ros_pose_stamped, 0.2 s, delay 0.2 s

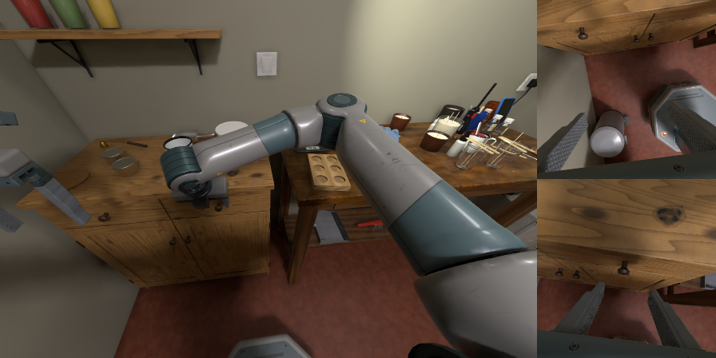R 537 120 142, 43 -1 -90, 0 -100 0, 70. L 423 439 264, 0 -1 -100, 0 -100 1, 128. Base. Head -7 41. Camera 137 -6 591, 74 -9 -66, -12 -99 0
right_pose: {position: {x: 0.5370, y: 0.1204, z: 0.1418}, orientation: {x: 0.976, y: -0.001, z: 0.219, w: 0.003}}
right_gripper: {position: 0.0700}
left_pose: {position: {x: 0.4233, y: 0.4389, z: 0.2643}, orientation: {x: 1.000, y: 0.000, z: -0.001, w: 0.004}}
left_gripper: {position: 0.1280}
base: {forward: 0.0000, left: 0.0000, turn_left: 0.000}
head: {pan: -0.123, tilt: 0.722}

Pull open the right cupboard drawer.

right_pose: {position: {x: 0.5621, y: 0.1283, z: 0.0920}, orientation: {x: 0.975, y: -0.001, z: 0.222, w: 0.001}}
left_pose: {position: {x: 0.4235, y: 0.4396, z: 0.2642}, orientation: {x: 1.000, y: 0.000, z: -0.001, w: 0.001}}
base: {forward: 0.0001, left: 0.0000, turn_left: 0.000}
